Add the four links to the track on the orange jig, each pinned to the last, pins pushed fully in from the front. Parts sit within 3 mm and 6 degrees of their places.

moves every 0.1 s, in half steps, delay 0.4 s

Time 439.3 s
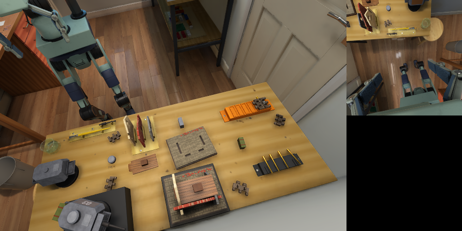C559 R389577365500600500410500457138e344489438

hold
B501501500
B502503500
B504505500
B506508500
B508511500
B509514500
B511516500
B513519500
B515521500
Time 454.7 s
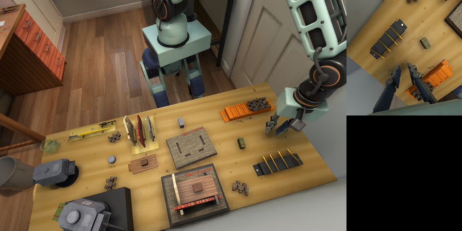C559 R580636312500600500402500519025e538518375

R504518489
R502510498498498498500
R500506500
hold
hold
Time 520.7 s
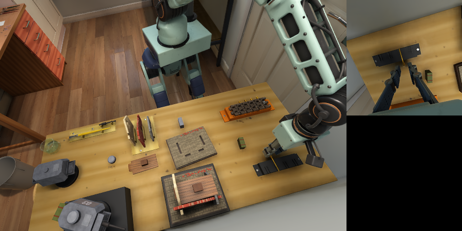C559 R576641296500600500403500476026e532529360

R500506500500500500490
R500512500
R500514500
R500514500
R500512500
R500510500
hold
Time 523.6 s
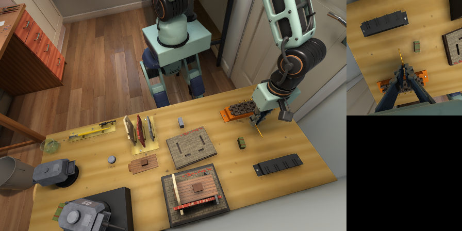C559 R564635325500600500403500476006e525509376

R466500596
R470502583
R476508568
R486524541
R493536519
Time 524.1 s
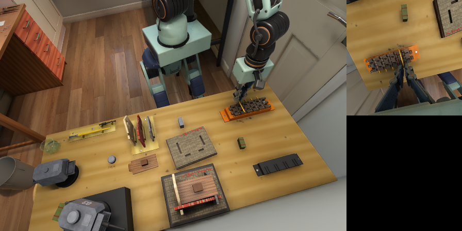C559 R554634352500600501403500476006e517498391

R499534504
R500520500
R500508500
R500504500
hold
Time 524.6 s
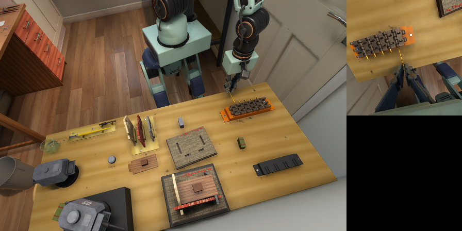C559 R549640364499600502403499476006e515495397

hold
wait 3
R501500494500498498500
R502500490
R502500488
R502500490
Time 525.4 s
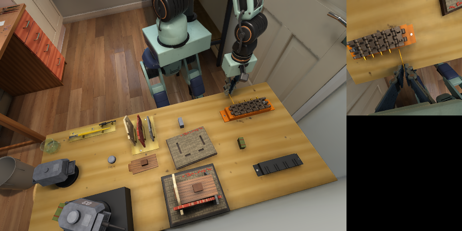C559 R549642364499600502403500476006e517497395

hold
hold
hold
R502500490
R505500477
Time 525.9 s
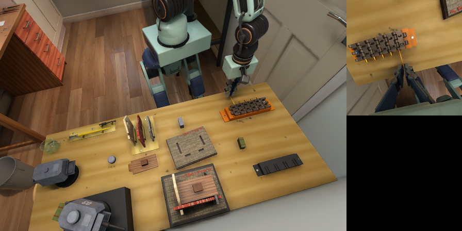C559 R550642362500600502403501475006e517497393

R507500467
R509500462498500498500
R507500465
R506500471
R505500481498500500500
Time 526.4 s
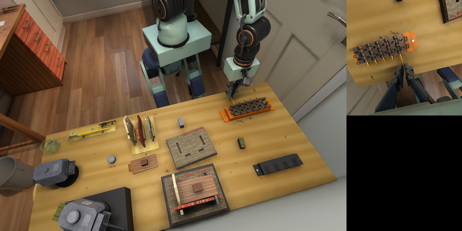C559 R551642358500600502403500475006e518498392

R504500487
hold
hold
hold
R500500500500500500510
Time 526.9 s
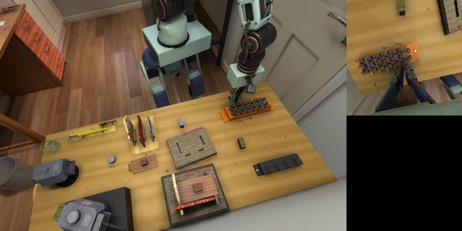C559 R553642351500600501403501475006e519500388

R500500500500500500506
hold
hold
hold
hold
R500490500
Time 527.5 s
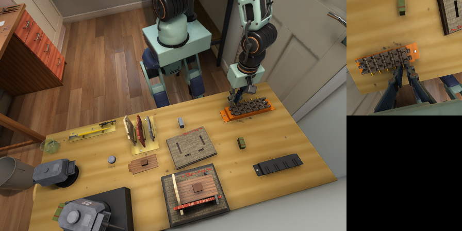C559 R553642351500600501403500475013e519500388

R500476502500500500540
R505454509500500500540
R513436518500500500540
R516428526500500500540
R518432528500500500540
R515450522500500500540
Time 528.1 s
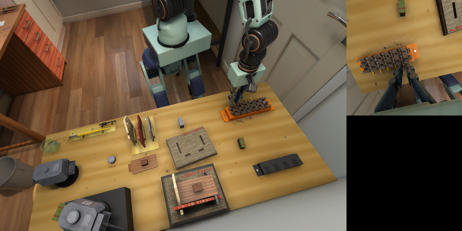C559 R553639351500600501403500475016e518499390

R510468515500500500540
R505482509502500500538
R503488506
hold
hold
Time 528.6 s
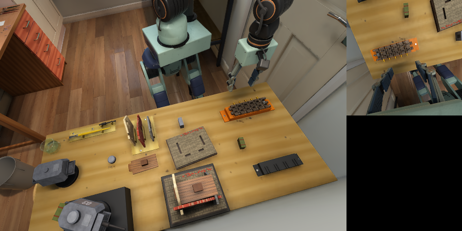C559 R557622358501600500403501475089e509492403

R500500500
hold
hold
hold
hold
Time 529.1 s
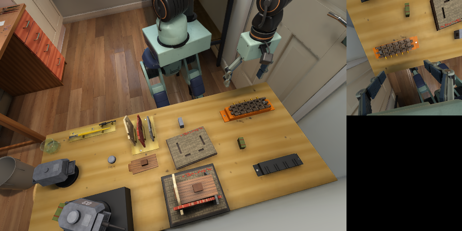C559 R557619359501600501403501475120e509492404

hold
hold
hold
hold
hold
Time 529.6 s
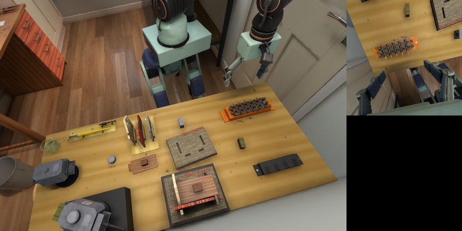C559 R557619359501600501403501475120e509492404

done
